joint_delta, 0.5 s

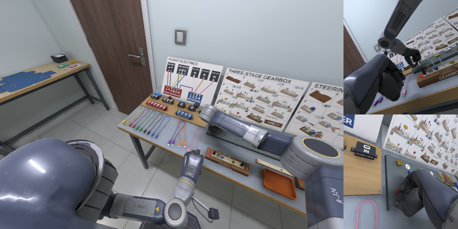R joints 0 81 -97 63 45 -85 100, 604 -7 26, 3 -2 -100, 86 -51 4, 0, tips 17 34 106, 19 55 108, 7 43 65, -10 41 58, -22 40 53. L joints -75 -18 3 117 -83 -73 87, 373 18 70, 76 -7 -65, -65 -10 -75, 0, tips 21 -44 80, 18 -48 125, 6 -43 74, -10 -40 66, -22 -38 60. Torso joints 509. Base. Camera 107 35 574, 64 31 -70, 43 -90 0

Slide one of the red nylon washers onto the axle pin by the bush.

R558546509594528505447499t500504498i500496498m500501499r500500500l500501499 L500500500499500500501500t501499501i499499501m500500501r500500500l500500501 B500500500
